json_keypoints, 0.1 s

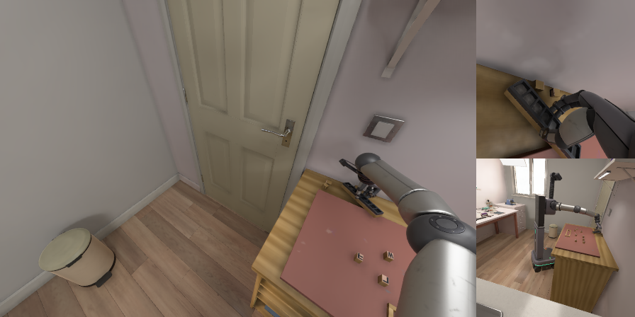R 555 -503 888, -13 10 -99, 21 -97 -12, 27, tips 13 20 104, 20 59 105, 5 60 105, -8 34 49. Base. Head 0 40. Camera 137 -3 1441, 76 0 -64, 0 -100 0
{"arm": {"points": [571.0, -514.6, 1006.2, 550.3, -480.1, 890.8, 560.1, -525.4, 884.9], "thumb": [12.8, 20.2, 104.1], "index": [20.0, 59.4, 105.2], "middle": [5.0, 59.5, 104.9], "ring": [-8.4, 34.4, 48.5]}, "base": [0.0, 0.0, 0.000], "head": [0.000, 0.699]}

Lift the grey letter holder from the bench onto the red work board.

{"arm": {"points": [564.3, -509.6, 1030.0, 545.3, -482.4, 913.6, 552.0, -513.3, 909.6], "thumb": [13.8, 35.6, 100.1], "index": [19.0, 50.7, 103.2], "middle": [5.0, 51.5, 102.9], "ring": [-8.4, 34.5, 48.3]}, "base": [-0.1, 0.0, 0.000], "head": [0.001, 0.700]}
